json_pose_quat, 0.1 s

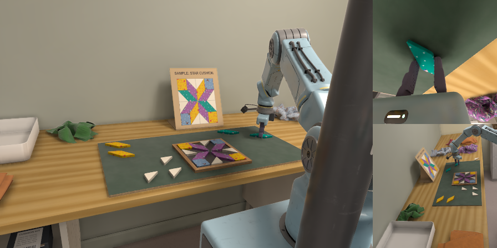R 631 -301 26, 0 0 -100, 71 -70 0, 32. Base. Camera -214 424 405, 87 -37 -32, -38 -92 4
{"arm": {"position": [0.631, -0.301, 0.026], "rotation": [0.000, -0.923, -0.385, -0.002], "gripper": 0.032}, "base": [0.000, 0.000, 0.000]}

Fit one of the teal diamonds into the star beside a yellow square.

{"arm": {"position": [0.631, -0.301, 0.028], "gripper": 0.030}}
